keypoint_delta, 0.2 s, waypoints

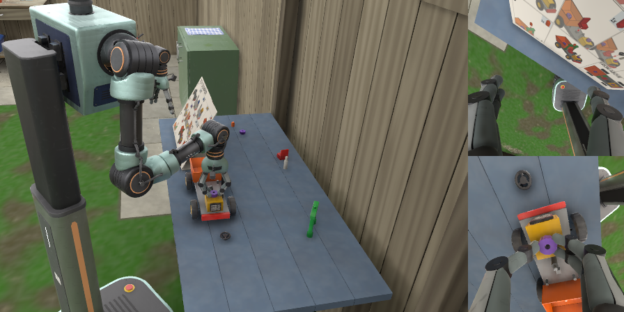R -36 862 1210, 0 100 0, -100 0 2, 17, tips 0 -17 144, 12 17 145, -12 18 146. L -297 788 1769, 0 100 0, 67 0 -74, 126, tips 0 75 145, 12 -74 147, -12 -74 147. Base. Camera 1778, 2 51 86, 100 -4 0

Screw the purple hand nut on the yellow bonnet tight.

R500500499481500488518499510t500519491i500486495m500484494 L500500500 B500500500
